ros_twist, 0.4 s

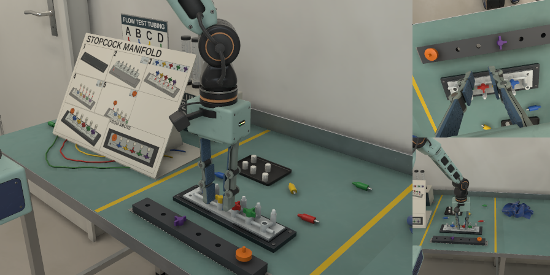R 383 -247 81, 0 0 -100, -9 100 0, 32. Base. Camera -179 -740 520, 67 62 -40, 68 -73 -1

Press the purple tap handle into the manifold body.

twist: {linear: {x: -0.098, y: 0.094, z: -0.017}, angular: {x: -0.02, y: 0.01, z: -1.69}}
gripper: {position: 0.032}
cmd_vel: {linear: {x: 0.000, y: 0.000}, angular: {z: 0.000}}
